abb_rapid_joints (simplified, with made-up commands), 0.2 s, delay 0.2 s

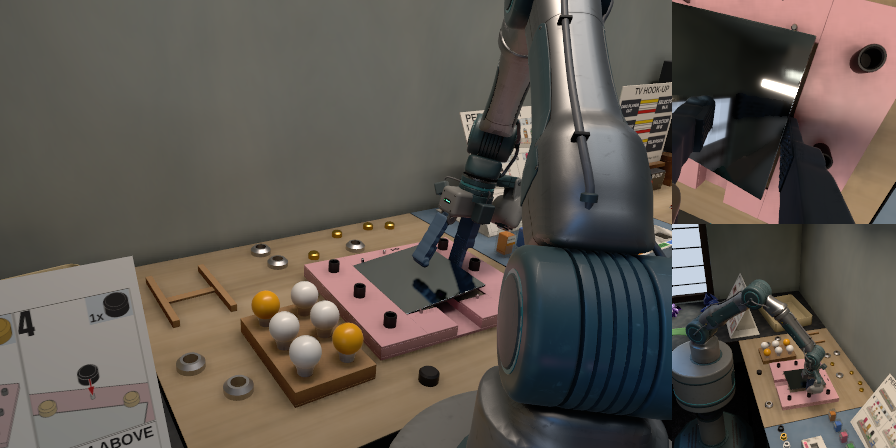R joints 32 45 92 13 50 136, 539 -271 43, 0 21 -98, 4 -98 -21, 71. Torso joints 114. Base. Camera -206 335 514, 83 -40 -39, -42 -91 4
MoveAbsJ [32.3,45.5,91.8,13.1,50.0,136.1], v10, fine, tool0;
g_MoveTo 71.4;
Set_torso [114.1];
Set_base [0.0,0.0,0.0];

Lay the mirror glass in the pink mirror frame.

MoveAbsJ [32.8,45.7,91.2,13.0,50.3,135.7], v20, fine, tool0;
